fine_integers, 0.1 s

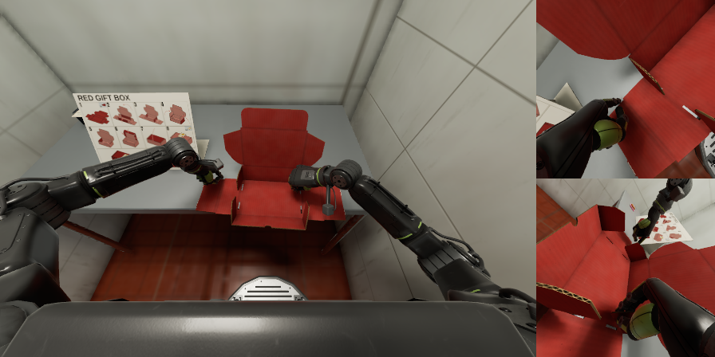R 468 -110 843, 32 -3 -95, 30 95 7, 0, tips 16 36 124, 25 48 125, 6 48 125, -10 43 56, -22 42 51. L 467 221 832, -36 9 -93, -90 22 37, 0, tips 32 -83 87, 25 -130 111, 5 -32 73, -9 -38 59, -21 -38 54. Base. Head 0 54. Camera 97 0 1406, 59 0 -81, 0 -100 0
46840,-11042,84344,4386,27829,250,0,1596,3634,12371,2476,4803,12458,589,4836,12462,-1003,4308,5578,-2223,4201,5106,46696,22145,83228,17826,-22606,-4359,0,3160,-8292,8720,2528,-12986,11080,546,-3211,7280,-948,-3753,5909,-2082,-3777,5437,0,0,0,-4,9350

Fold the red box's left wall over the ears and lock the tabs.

46828,-11065,84275,4397,27843,247,0,2035,6595,10960,1878,3439,11767,414,3328,11463,-1014,4325,5566,-2187,4209,5112,45473,22371,81926,17829,-22657,-4323,0,3159,-8297,8715,2528,-13486,10680,546,-3411,6981,-963,-3758,5873,-2046,-3771,5453,0,-2,-3,5,9350
